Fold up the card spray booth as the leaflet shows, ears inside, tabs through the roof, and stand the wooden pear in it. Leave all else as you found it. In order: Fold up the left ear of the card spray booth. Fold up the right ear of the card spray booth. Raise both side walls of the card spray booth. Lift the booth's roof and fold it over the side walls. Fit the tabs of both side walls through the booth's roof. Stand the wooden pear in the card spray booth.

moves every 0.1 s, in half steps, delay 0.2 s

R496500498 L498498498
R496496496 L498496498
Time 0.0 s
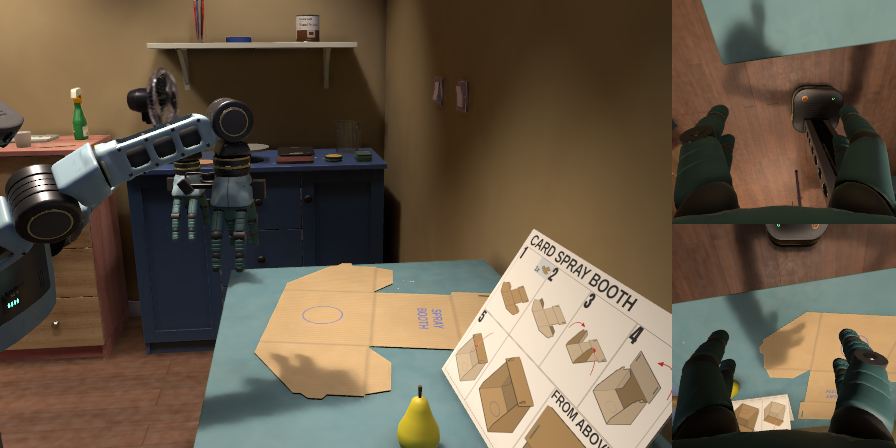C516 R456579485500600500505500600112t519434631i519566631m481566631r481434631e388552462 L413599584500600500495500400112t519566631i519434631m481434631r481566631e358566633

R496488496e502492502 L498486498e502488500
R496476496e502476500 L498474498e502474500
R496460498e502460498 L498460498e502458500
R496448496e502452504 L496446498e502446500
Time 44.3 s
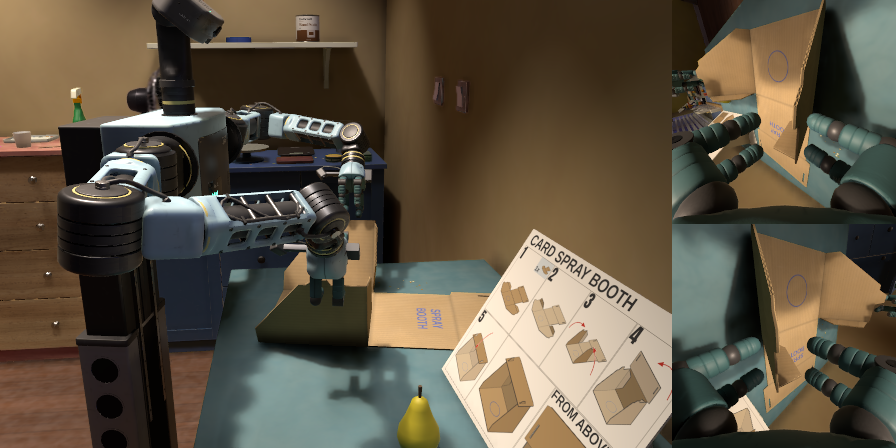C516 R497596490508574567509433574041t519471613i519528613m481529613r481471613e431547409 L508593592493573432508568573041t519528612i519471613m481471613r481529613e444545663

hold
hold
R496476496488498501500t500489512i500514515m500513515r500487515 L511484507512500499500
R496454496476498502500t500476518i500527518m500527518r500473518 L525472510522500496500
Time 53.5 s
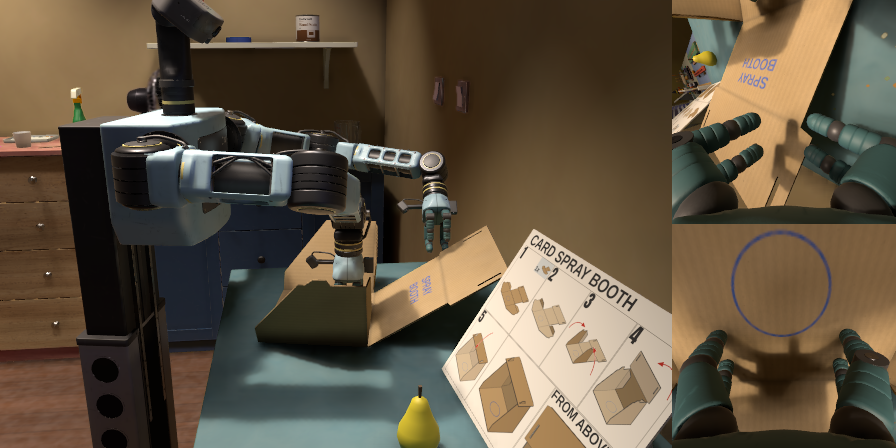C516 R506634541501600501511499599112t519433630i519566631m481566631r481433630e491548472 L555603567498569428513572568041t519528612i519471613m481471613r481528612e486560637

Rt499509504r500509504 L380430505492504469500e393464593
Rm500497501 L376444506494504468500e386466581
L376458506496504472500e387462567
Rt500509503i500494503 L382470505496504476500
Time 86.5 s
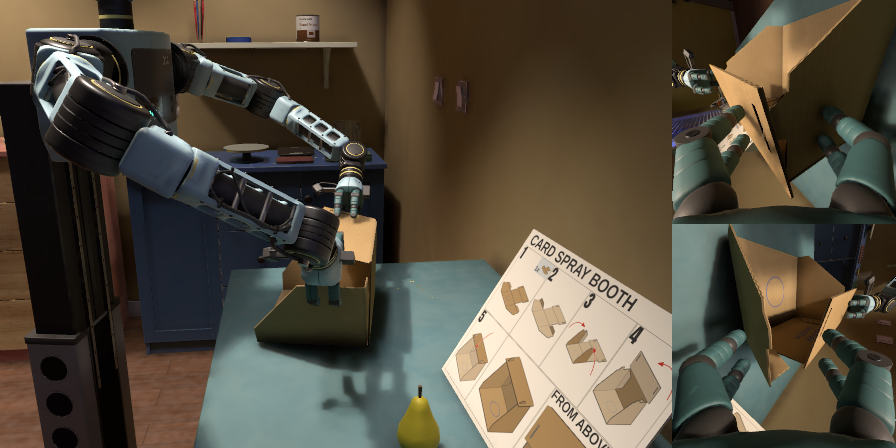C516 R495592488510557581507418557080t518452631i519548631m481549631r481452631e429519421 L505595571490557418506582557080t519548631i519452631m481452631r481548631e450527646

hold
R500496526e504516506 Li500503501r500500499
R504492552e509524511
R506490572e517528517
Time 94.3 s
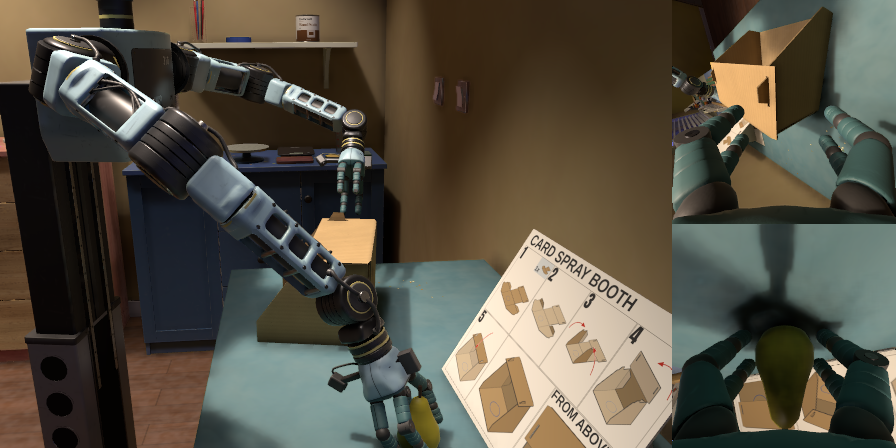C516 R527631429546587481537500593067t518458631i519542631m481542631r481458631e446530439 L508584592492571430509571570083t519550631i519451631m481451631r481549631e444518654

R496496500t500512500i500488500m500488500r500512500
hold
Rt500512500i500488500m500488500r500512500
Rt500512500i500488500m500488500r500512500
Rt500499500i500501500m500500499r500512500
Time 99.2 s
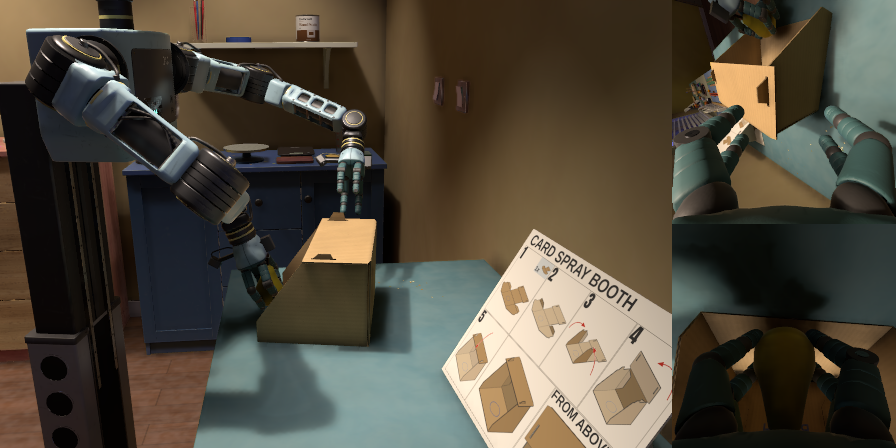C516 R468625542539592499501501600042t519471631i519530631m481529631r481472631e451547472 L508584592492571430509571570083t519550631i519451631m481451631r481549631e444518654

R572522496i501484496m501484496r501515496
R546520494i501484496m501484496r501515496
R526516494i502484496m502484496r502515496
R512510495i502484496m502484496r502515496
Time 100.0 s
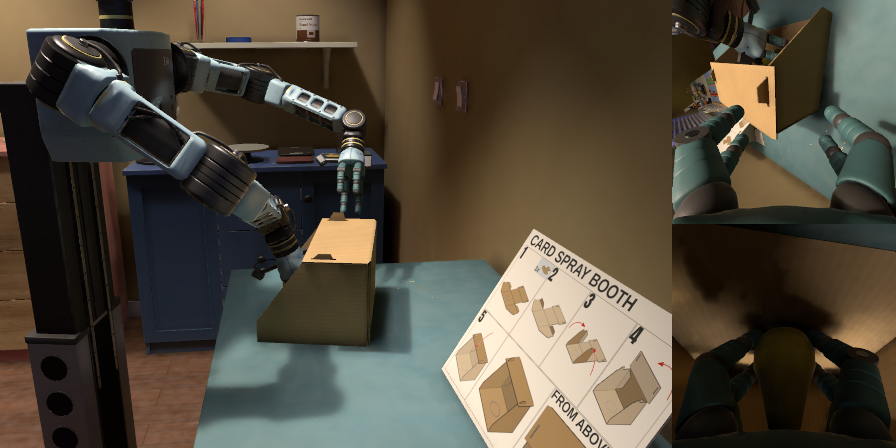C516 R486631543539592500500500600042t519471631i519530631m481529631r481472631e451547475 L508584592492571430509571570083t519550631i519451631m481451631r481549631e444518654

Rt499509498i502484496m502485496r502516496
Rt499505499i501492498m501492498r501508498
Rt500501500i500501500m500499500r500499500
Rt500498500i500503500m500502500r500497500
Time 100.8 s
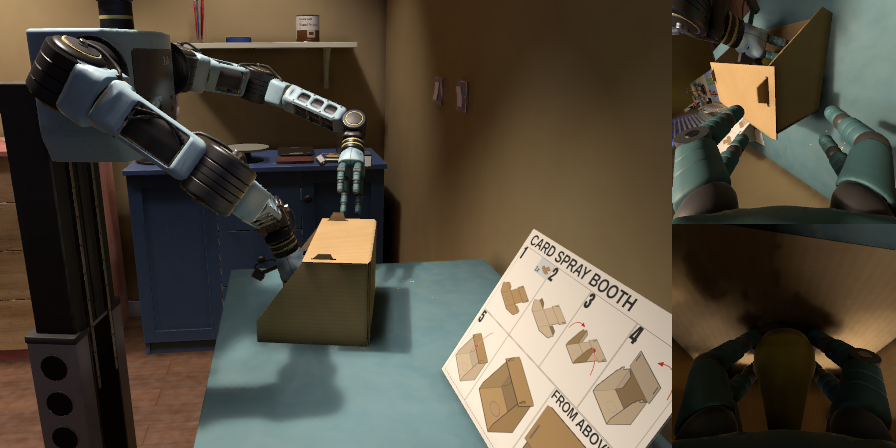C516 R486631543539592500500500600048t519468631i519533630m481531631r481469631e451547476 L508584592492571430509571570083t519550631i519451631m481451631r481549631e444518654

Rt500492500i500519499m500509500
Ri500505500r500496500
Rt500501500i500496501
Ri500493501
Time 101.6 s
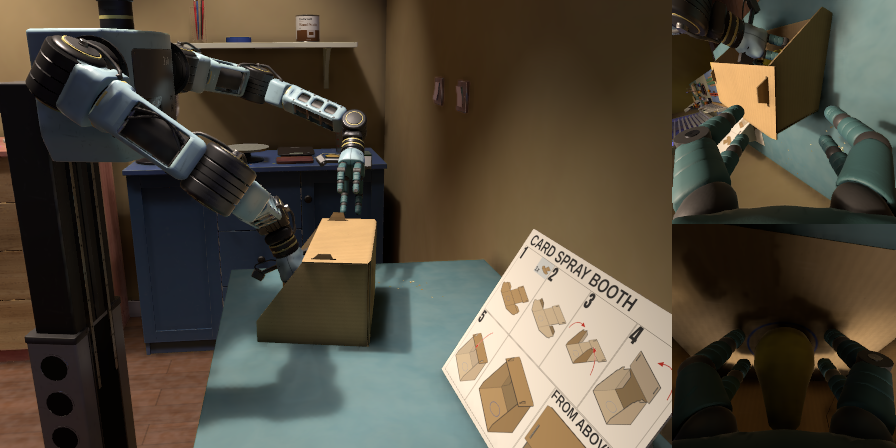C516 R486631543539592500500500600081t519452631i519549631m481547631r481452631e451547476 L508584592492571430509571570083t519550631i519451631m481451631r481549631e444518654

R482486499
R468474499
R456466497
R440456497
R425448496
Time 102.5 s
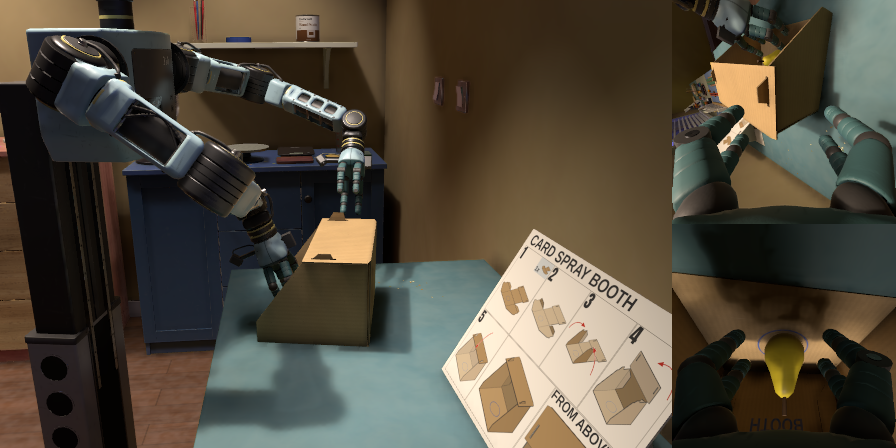C516 R471620543539592500499500600080t519452631i519548631m481547631r481452631e452545469 L508584592492571430509571570083t519550631i519451631m481451631r481549631e444518654

R424428476
R453454484
R477478492
R492494497498500502500
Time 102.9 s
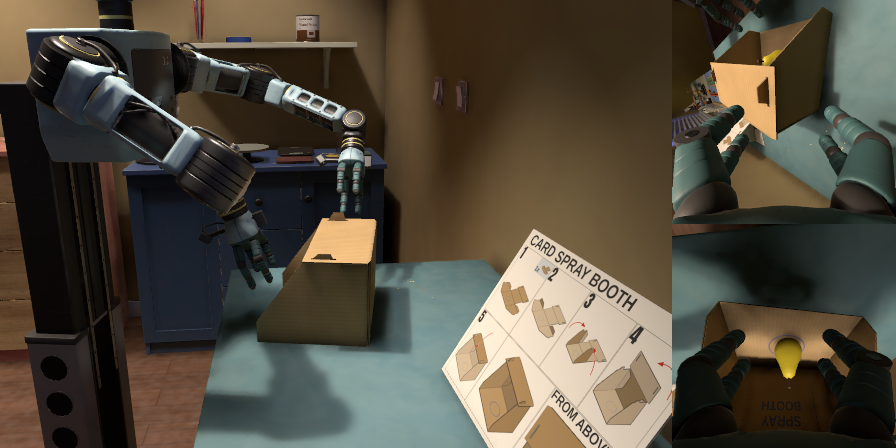C516 R457607540535593501498500600080t519452631i519548631m481547631r481452631e453543465 L508584592492571430509571570083t519550631i519451631m481451631r481549631e444518654

hold
hold
hold
hold
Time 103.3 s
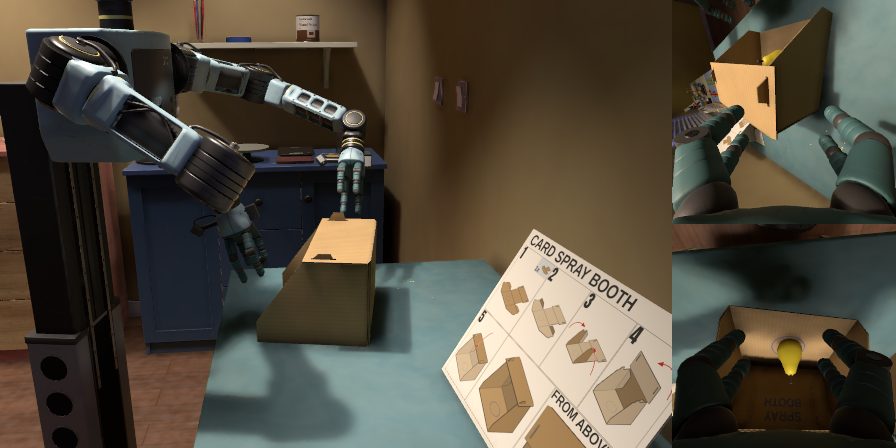C516 R455606539534594500498500600080t519452631i519548631m481547631r481452631e453543465 L508584592492571430509571570083t519550631i519451631m481451631r481549631e444518654

hold
hold
hold
hold
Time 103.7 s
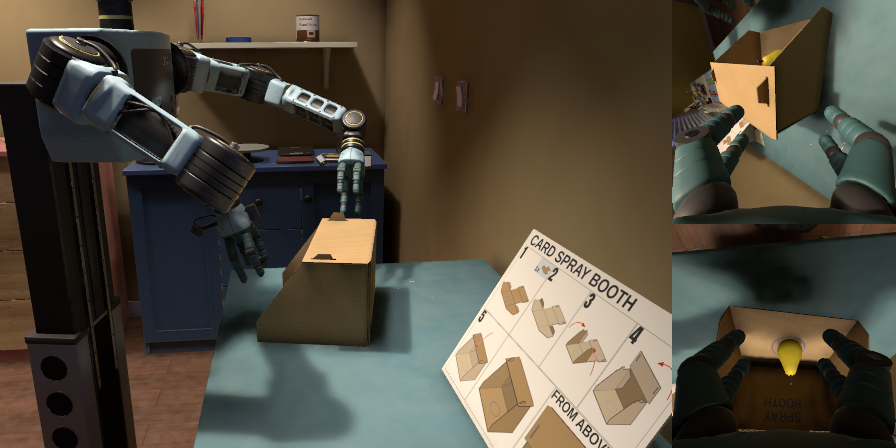C516 R455606539534594500498500600080t519452631i519548631m481547631r481452631e453543465 L508584592492571430509571570083t519550631i519451631m481451631r481549631e444518654

hold
hold
hold
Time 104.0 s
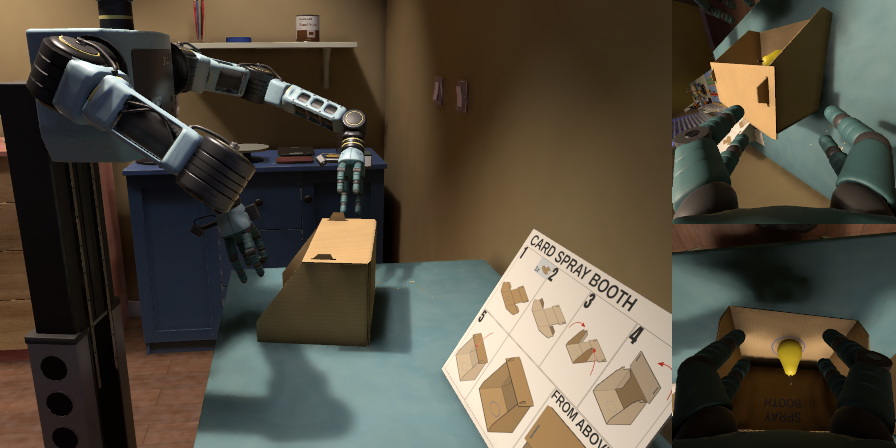C516 R455606539534594500498500600080t519452631i519548631m481547631r481452631e453543465 L508584592492571430509571570083t519550631i519451631m481451631r481549631e444518654

hold
hold
hold
hold
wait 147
done
